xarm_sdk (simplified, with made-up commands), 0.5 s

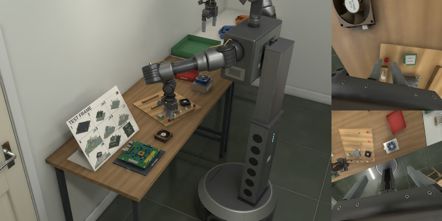R 376 -89 490, 0 0 -100, 0 -100 0, 110. L 377 315 49, -1 0 -100, 95 -32 -1, 28. Base. Camera -739 1876 1400, 49 -67 -56, -80 -59 1
right.set_servo_cartesian([376.2, -89.0, 489.5, 179.9, 0.0, 0.0])
right.set_gripper_position(850)
left.set_servo_cartesian([377.1, 315.0, 49.3, -179.4, 0.1, 71.6])
left.set_gripper_position(213)
base.move(0.0, 0.0, 0.0)

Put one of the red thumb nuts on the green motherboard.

right.set_servo_cartesian([376.3, -90.2, 489.4, 180.0, 0.0, 0.0])
left.set_servo_cartesian([375.8, 314.8, 33.1, -180.2, -0.1, 71.5])
